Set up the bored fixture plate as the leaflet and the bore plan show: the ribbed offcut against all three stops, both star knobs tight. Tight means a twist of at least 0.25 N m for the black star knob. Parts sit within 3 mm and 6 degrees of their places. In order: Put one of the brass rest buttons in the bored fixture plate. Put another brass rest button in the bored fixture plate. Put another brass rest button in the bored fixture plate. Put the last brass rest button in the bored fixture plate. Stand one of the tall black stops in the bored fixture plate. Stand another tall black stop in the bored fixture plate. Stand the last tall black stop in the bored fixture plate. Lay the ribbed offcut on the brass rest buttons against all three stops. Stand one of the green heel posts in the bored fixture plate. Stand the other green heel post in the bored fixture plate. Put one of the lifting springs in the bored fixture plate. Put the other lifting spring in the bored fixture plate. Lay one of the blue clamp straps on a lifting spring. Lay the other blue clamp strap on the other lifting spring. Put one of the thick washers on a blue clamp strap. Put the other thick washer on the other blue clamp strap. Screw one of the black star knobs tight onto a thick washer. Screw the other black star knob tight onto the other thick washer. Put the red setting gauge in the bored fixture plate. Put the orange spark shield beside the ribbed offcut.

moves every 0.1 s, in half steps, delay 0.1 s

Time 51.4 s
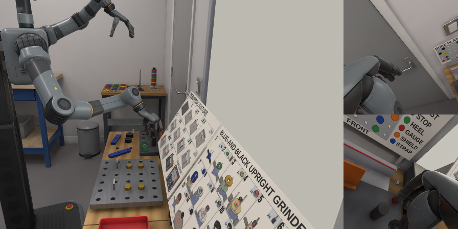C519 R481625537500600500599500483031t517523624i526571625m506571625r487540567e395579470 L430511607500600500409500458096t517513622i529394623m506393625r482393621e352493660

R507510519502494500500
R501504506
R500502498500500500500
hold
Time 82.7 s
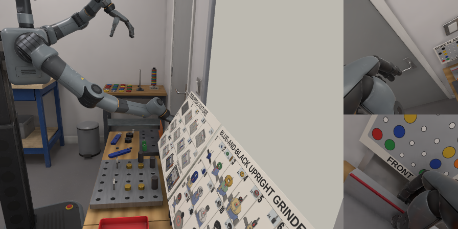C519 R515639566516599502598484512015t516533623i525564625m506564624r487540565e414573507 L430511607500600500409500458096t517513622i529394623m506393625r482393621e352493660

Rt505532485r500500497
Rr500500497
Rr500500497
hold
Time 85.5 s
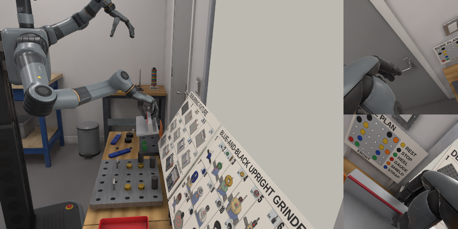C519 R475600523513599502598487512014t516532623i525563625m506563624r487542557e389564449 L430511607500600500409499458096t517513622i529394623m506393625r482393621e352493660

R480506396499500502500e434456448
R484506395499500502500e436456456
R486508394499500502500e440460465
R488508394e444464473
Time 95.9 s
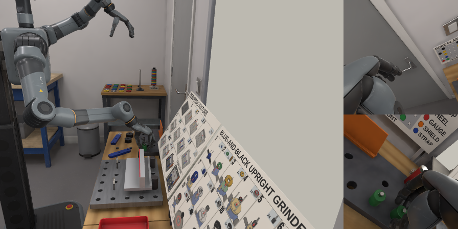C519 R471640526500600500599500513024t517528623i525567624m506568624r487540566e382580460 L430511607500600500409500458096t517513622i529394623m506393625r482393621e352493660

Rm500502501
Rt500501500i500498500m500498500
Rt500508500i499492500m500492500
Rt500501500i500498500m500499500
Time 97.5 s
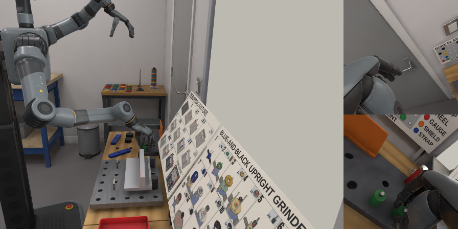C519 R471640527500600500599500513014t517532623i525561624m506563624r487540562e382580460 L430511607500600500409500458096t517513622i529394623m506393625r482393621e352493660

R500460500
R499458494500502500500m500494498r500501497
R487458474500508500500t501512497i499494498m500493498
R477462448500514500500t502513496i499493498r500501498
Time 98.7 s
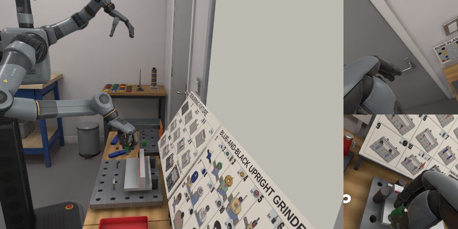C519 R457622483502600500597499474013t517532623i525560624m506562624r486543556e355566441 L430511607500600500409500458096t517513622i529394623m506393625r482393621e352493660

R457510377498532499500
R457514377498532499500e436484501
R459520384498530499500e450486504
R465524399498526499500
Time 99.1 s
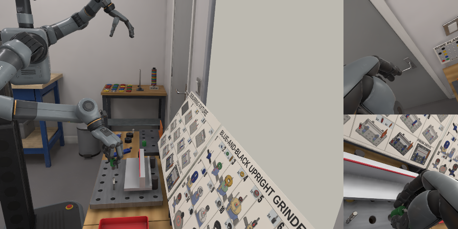C519 R448624456502600499588498452013t517532623i525560624m506562624r486543556e339562440 L430511607500600500409500458096t517513622i529394623m506393625r482393621e352493660

R474530426498520500500
R485532454498512500500
R493522479
hold
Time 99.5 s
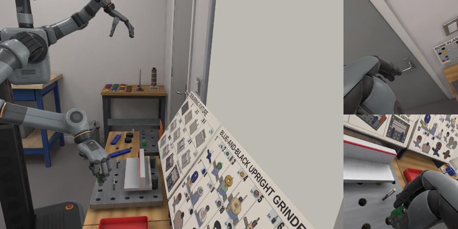C519 R442630439502600498579498439013t517532623i525560624m506562624r486543556e333562442 L430510607500600500409500458096t517513622i529394623m506393625r482393621e352493660

hold
hold
hold
R500500500
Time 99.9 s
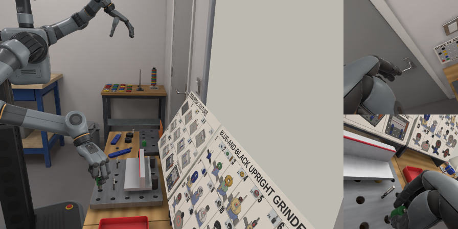C519 R442631439502600498579497439013t517532623i525560624m506562624r486543556e333562443 L430511607500600500409500458096t517513622i529394623m506393625r482393621e352493660

R500504502
R502508501500500502500
R502510501
R500510500500500502500
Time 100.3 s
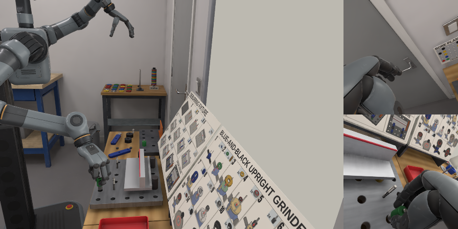C519 R442633439501600498579498439013t517532623i525560624m506562624r486543556e334563443 L430511607500600500409500458096t517513622i529394623m506393625r482393621e352493660

R498510500
R500510500
R500510500
R500510500
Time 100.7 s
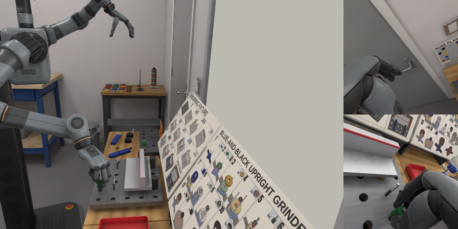C519 R442635439500600498579499439013t517532623i525560624m506562624r486543556e334564443 L430510607500600500409500458096t517513622i529394623m506393625r482393621e352493660

R500510500
R500510502
R500510502
R498510500
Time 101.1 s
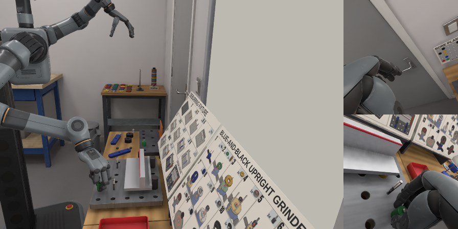C519 R442638439500600498579499439013t517532623i525560624m506562624r486543556e335565444 L430511607500600500409500458096t517513622i529394623m506393625r482393621e352493660

hold
hold
R500504500
hold
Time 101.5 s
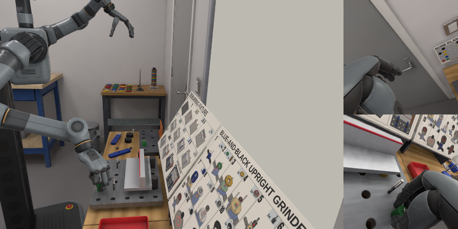C519 R442638439501600498579498439013t517532623i525559624m506562624r486543556e335566444 L430510607500600500409500458096t517513622i529394623m506393625r482393621e352493660

Rt501513496i500494498m500493497
Rt500504499i500498499m500498499
R500502500t500499500i500501500m500501500
Rt500499500i500501500m500501500
R500496500t500498500i500502500m500502500
R498476500t500498500i500502500m500502500e498484490
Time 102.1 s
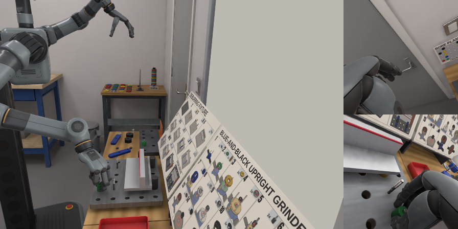C519 R442638439501600498579499439016t516530623i525561624m506564624r486543556e335566444 L430511607500600500409500458096t517513622i529394623m506393625r482393621e352493660

R498454500t500495500i501507500m500505500r500499502e496474484
R502440510r500499505e496472483
R506436523m500503500r500497506
R515450562500498500500i500502500r500498506
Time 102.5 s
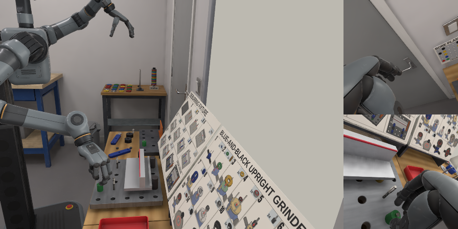C519 R442630440501600498579499439025t516526623i525566624m506568624r487542558e334561442 L430511607500600500409500458096t517513622i529394623m506393625r482393621e352493660

R526472597i500501500r500499505
R534490619502496501500r500500504e558534508
R535500627502494501500e569538512
R535506627e574546523
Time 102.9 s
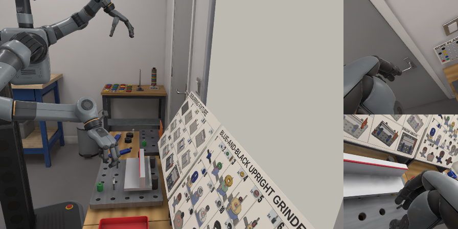C519 R447623458501600499580499440028t516525623i525569624m506569624r487540565e341565442 L430510607500600500409500458096t517513622i529394623m506393625r482393621e352493660

R533508628500496500500e578550534
R533508628500494500500e580550542
R535510627502494501500e581550552
R535510627502496501500e579546561
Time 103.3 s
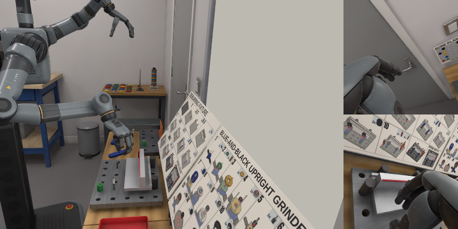C519 R455624489500600499583499444028t516525623i526569624m506569624r487540566e363578452 L430511607500600500409500458096t517513622i529394623m506393625r482393621e352493660

R535512625502496500500e579542569
R537512627502494500500e574538576
R537512625e572530583
R534512619502496500500
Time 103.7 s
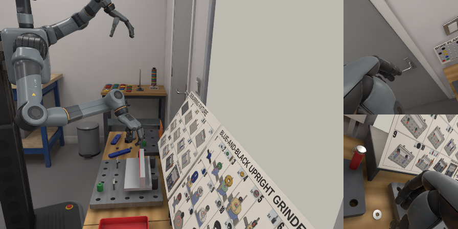C519 R464627517500600499585500447028t516525623i526569624m506569624r487540566e380586468 L430510607500600500409500458096t517513622i529394623m506393625r482393621e352493660

R529514608502496500500
R522520579502496500500
R512524550
R506518523
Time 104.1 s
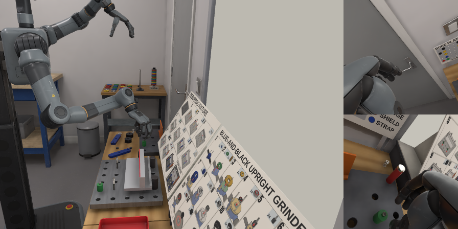C519 R469629536500600500586500449028t516525623i526569624m506569624r487540566e387588480 L430511607500600500409500458096t517513622i529394623m506393625r482393621e352493660

hold
hold
hold
R498518499500498502500
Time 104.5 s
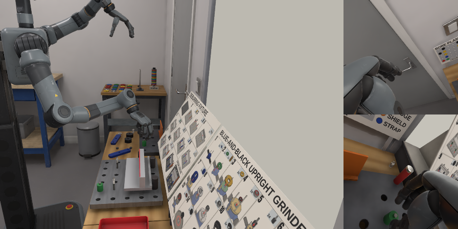C519 R470632539500600500586500449028t516525623i526569624m506569624r487540566e388589483 L430510607500600500409500458096t517513622i529394623m506393625r482393621e352493660

R497534497
R498538499
R500532498
R500518498
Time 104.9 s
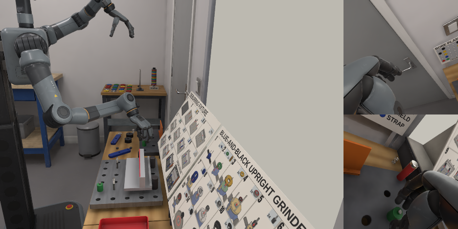C519 R470637539499600500586501450028t516525623i526569624m506569624r487540566e387589483 L430511607500600500409500458096t517513622i529394623m506393625r482393621e352493660

R500506500
hold
hold
Rt501502500i500498500m500498500
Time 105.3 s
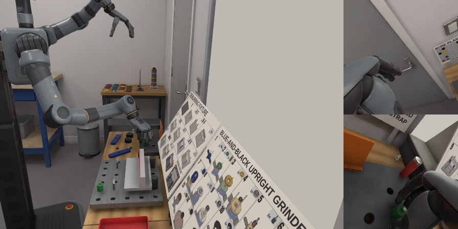C519 R470640539499600500586501450028t516525623i526569624m506569624r487540566e387590483 L430511607500600500409500458096t517513622i529394623m506393625r482393621e352493660

Rt501508500i499493500m500492500
Rt500504500i500496500m500497500
Rt500505499m500498499
Rt501511497i500496499m500496498r500500497
Rt502517495i499492498m500492497
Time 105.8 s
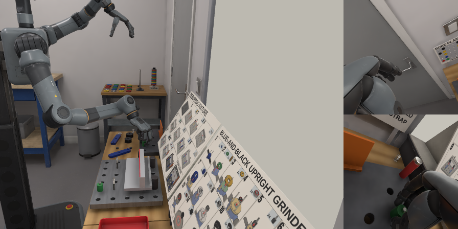C519 R470640539499600500586501450019t517530623i525564624m506565624r487540566e387590483 L430511607500600500409500458096t517513622i529394623m506393625r482393621e352493660

R500498498r500500497
R500484498i499492498m500493498r500500497
R500470500t501514496m500493498r500500497e508494492
R500462500i499491497r500500497
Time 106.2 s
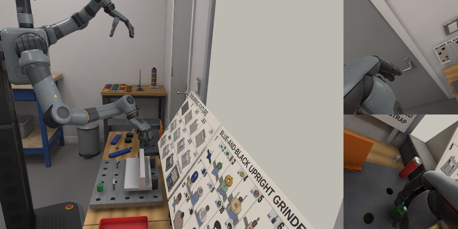C519 R470639538499600500586501450014t517533623i525564624m506563624r487540563e387590483 L430511607500600500409500458096t517513622i529394623m506393625r482393621e352493660

R498462499r500500497
R489464482
R478470462
R463484435498504499500t502515495m500493497r500501498
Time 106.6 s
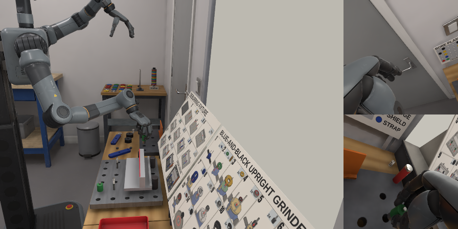C519 R468630536499600500586501450014t517533623i525563624m506563624r487540559e386588478 L430511607500600500409500458096t517513622i529394623m506393625r482393621e352493660

R450498413498506499500
R441502401500506498500e429482421
R436500398500506498500r500502499e422472418
R434498399498506500500e417466424
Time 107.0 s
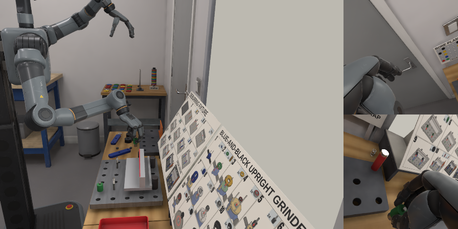C519 R457629517501600500584499446014t517533623i525563624m506563624r487541557e370585462 L430511607500600500409500458096t517513622i529394623m506393625r482393621e352493660

R432500399498506500500e412458429
R434500399498506499500e410450436
R440498397498506499500e412444443
R453494400500506500500e423442453
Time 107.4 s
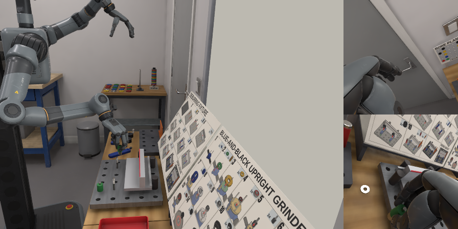C519 R443629495502600499582498442014t517533623i525563624m506563624r486543556e351574448 L430511607500600499409500458096t517513622i529394623m506393625r482393621e352493660

R467494407500506500500e436446464
R480504429498504499500e458462479
R489516453
R497514478498502500500
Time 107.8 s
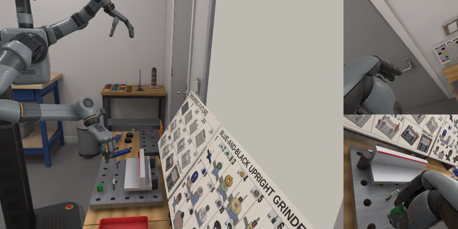C519 R436629478502600499580498440014t517533623i525563624m506563624r486543556e341566443 L430510607500600500409500458096t517513622i529394623m506393625r482393621e352493660

hold
hold
hold
hold
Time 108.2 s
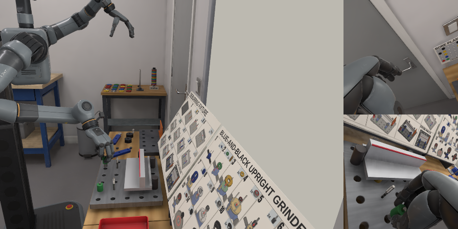C519 R436631476502600498579497439014t517533623i525563624m506563624r486543556e340566443 L430511607500600500409500458096t517513622i529394623m506393625r482393621e352493660

hold
R498502500
R498506500
R498508500500500502500
R500508500
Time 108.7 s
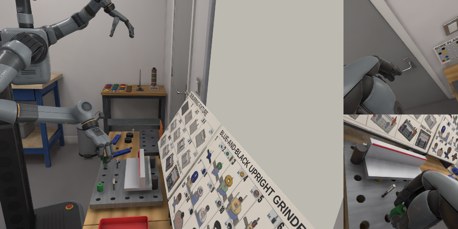C519 R436632476502600498579497439014t517533623i525563624m506563624r486543556e340566443 L430511607500600500409500458096t517513622i529394623m506393625r482393621e352493660

R500508500
R500508500
R500510500
R498510500
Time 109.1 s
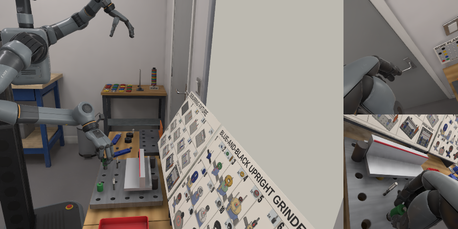C519 R436634476501600498579498439014t517533623i525563624m506563624r486543556e340567443 L430511607500600500409500458096t517513622i529394623m506393625r482393621e352493660

R498510500
R500508500
R500508500
R500508500
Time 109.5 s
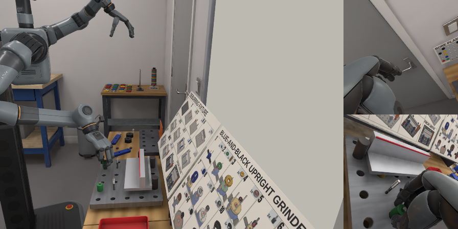C519 R436636476501600498579498439014t517533623i525563624m506563624r486543556e340567444 L430511607500600500409500458096t517513622i529394623m506393625r482393621e352493660

R500508500
R500508500
R500508500
hold
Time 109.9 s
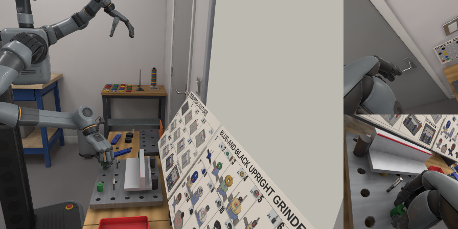C519 R436638476501600498579498439013t517533623i525563624m506563624r486543556e340568444 L430510607500600500409500458096t517513622i529394623m506393625r482393621e352493660

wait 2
Rt501511497i500494498m500495498
R498502500t500504499i500498499m500498499
Rt500499500i500501500m500501500
R500498500i500501500m500501500
R500480500t500498500i500501500m500502500e502488491
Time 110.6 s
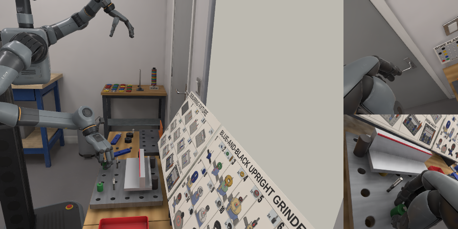C519 R436638476501600498579498439015t517532623i525564624m506564624r486543556e340568444 L430511607500600500409500458096t517513622i529394623m506393625r482393621e352493660

R501460504t500498500i500502500m500502500
R502454518500498500500t500497500i500503500m500503500
R506462540500494502500t500496500r500499502
R511480571500490500500t500496500r500499505
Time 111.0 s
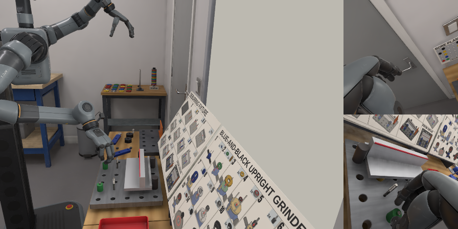C519 R436630478501600499580498440022t516529623i525567624m506567624r486543556e342567443 L430510607500600500409500458096t517513622i529394623m506393625r482393621e352493660

R517498601500488500500i500501500m500501500r500499505e555542523
R517506617500486502500r500499505e566550533
R514506624502484501500t500499500i500501500r500499505e566552543
R510502625502484501500t500499501m500501501r500499505e560552553
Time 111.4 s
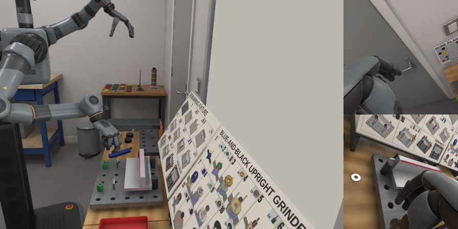C519 R439629497501600499585499447026t516526623i525568624m506568624r487541562e352574448 L430510607500600500409500458096t517513622i529394623m506393625r482393621e352493660

R506500624500484502500e560548559
R506498624500484500500
R508498624502482500500
R508500626502482501500
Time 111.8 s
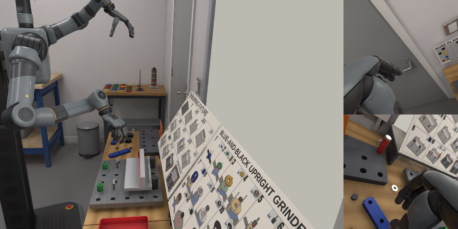C519 R441629524501600499590499457028t516525624i526569624m506569625r487540566e365585461 L430510607500600500409500458096t517513622i529394623m506393625r482393621e352493660

R508502626502484501500e555530581
R510502625502484501500e555522583
R510502623502484501500e550516587
R510502623502484501500e547510589
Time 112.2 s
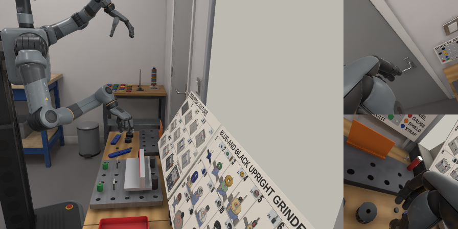C519 R443630551500600499595500469028t516525624i526569624m506569625r487540567e377592479 L430511607500600500409500458096t517513622i529394623m506393625r482393621e352493660

R510502623502484500500
R510504615502484500500
R509508603502486501500
R507518577502490501500
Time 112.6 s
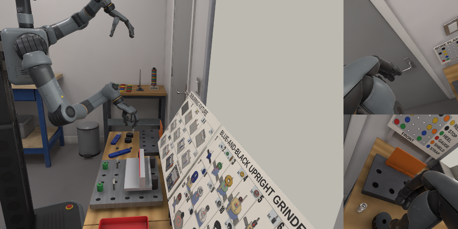C519 R446630578500600500598500481028t516525624i526569624m506569625r487540567e387593498 L430511607500600500409500458096t517513622i529394623m506393625r482393621e352493660

R505524546502494500500
R503518520
hold
hold
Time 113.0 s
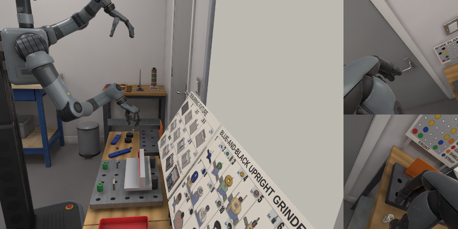C519 R447634590499600500599501486028t516525624i526569624m506569625r487540567e389592508 L430511607500600500409500458096t517513622i529394623m506393625r482393621e352493660

R500500498500500500500
R500504500t501504500i500498501m500497500
R501522498t501503499i500500501m500498499
R502542493500498498500t501509498i500497499m500496498r500500499
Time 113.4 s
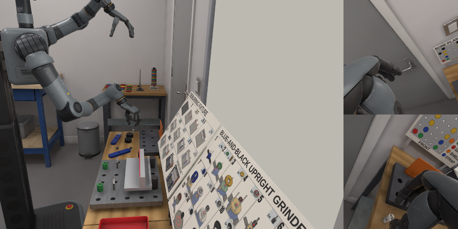C519 R447634590499600500599501486027t516525624i526569625m506569625r487540567e389592508 L430511607500600500409500458096t517513622i529394623m506393625r482393621e352493660

R501548496t500501500i500498500m500499500r500500501e501500494
R500542498500500500500t500506499i500495499m500497500r500500499
R500524498t501511497i499493498m500494498r500500497
Rt499500500i500499500m500499500r500499500
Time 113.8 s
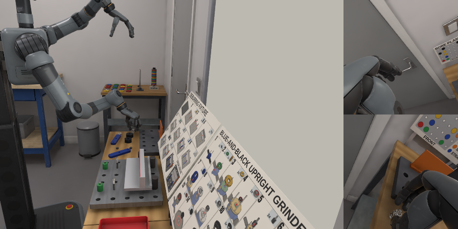C519 R447643589500600500599500487019t517531623i525566625m506566624r487540567e389592507 L430510607500600500409500458096t517513622i529394623m506393625r482393621e352493660

R500500500t499494501m500502501r500500501
Rt499491502i500503501
Rt500496501m500501501
Rt500503500i500495500m500495500
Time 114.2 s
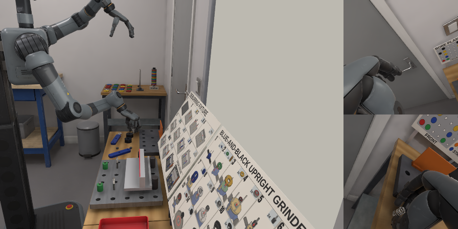C519 R447644589500600500599500487018t516530623i525564625m506565624r487540566e389592507 L430511607500600500409500458096t517513622i529394623m506393625r482393621e352493660

Rt500505500i500496500
Ri500495500m500495500
Rt500504500i500495500m500495500
Rt500503500m500495500
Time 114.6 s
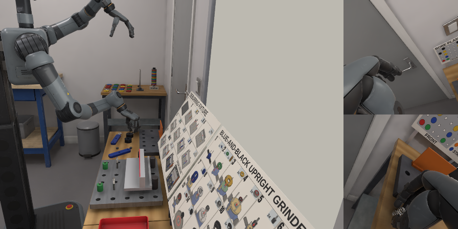C519 R447644589500600500599500487011t517533623i525561625m506560625r487540566e389592507 L430511607500600500409500458096t517513622i529394623m506393625r482393621e352493660

Rt500499500i500495500m500495500
Rt501502499i500499499m500499499
Rt501508498i500497499m500498498r500500498
Rt501513496i500497498m500497497r500500497
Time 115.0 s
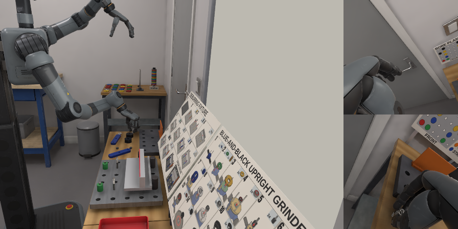C519 R447644589500600500599500487008t517533623i524557625m506557625r487540566e389592507 L430511607500600500409500458096t517513622i529394623m506393625r482393621e352493660

Ri500495498m500496498
Rt501511497i500494498m500495498r500500497
R501488496t501510497r500500497
R501470489500502500500m500494498
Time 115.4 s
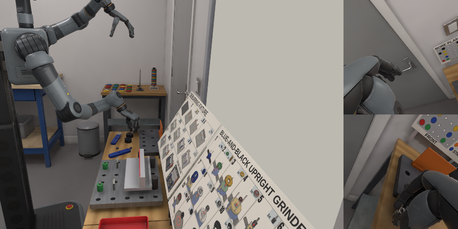C519 R447644589500600500599500487005t517536623i524558624m506557624r487540563e389592507 L430511607500600500409500458096t517513622i529394623m506393625r482393621e352493660

R502462465500504500500r500500497
R503460435500508500500
R506464406500512500500
R507472385500514500500r500501498e481498414
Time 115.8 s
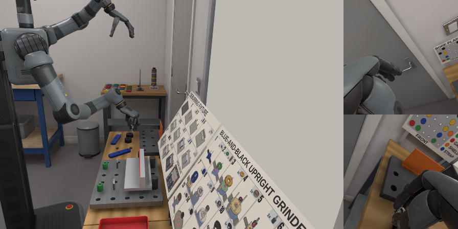C519 R448637581500600500599500484005t517536623i524558625m506557625r487540560e387593501 L430511607500600499409500458096t517513622i529394623m506393625r482393621e352493660

R507478377500516500500e478492409
R509478376498516500500
R511478378498516500500r500501498
R511478378498516500500
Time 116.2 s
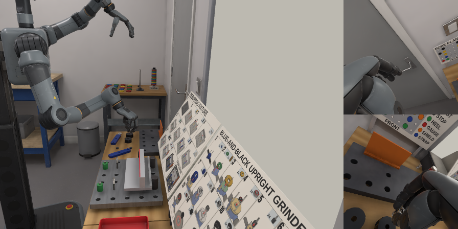C519 R449631552500600501596500471005t517536623i524558625m506557625r487541558e380591477 L430511607500600500409500458096t517513622i529394623m506393625r482393621e352493660

R511478378498516500500e466474422
R511478376498516499500e465468424
R509480376498516499500e460468430
R507482377500516500500e456466437
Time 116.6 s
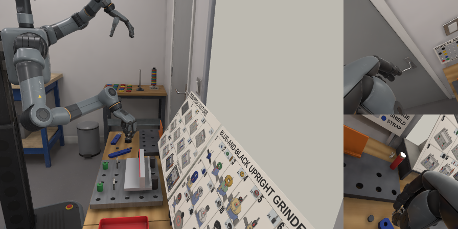C519 R451627529500600500592500461005t517536623i524558625m506557625r486542556e373586465 L430511607500600499409500458096t517513622i529394623m506393625r482393621e352493660

R507482377500516500500e455464441
R507484377498516500500e454462447
R504486375498516500500e452462454
R502488376498516500500e451462461
